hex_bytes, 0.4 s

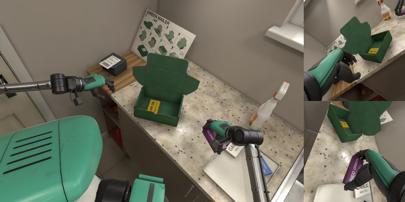R 295 691 389, 5 100 1, -29 0 96, 96, tips 15 -12 122, 21 109 122, 4 109 123, -12 109 121, -28 104 103. L -171 629 578, 29 92 24, -74 38 -55, 37, tips 15 -21 124, 21 -73 126, 3 -72 126, -13 -73 121, -27 -76 110. Base. Camera 1708, 4 76 65, 100 -5 0

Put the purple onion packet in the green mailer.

7DDC347738307D9BA40C57EA7E88008008008008008008008008008008008008008008008008008008009DB800800800800800800800800800800800800800800800800800800
